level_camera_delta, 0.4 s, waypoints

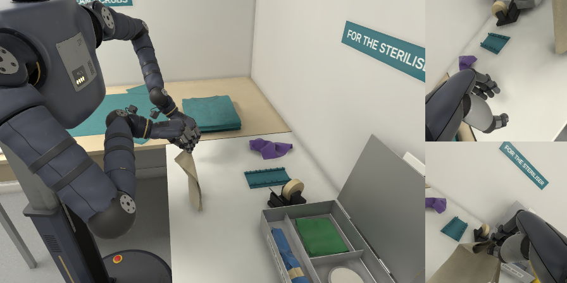R -84 508 733, 49 86 9, 85 -50 16, 0, tips 15 36 126, 22 51 126, 3 52 127, -13 47 122, -28 49 109. L -116 659 973, 1 100 0, -98 1 22, 41, tips 16 -19 124, 21 -75 125, 3 -75 125, -13 -76 121, -27 -78 109. Base. Camera 1611, -1 56 83, 100 1 0

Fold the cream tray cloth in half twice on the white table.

R500500500500500500500t501515495i498492497m501495498r500501500l500500500 L500500500500500500501t500501500i500500500m500500500l500500500 B500500500
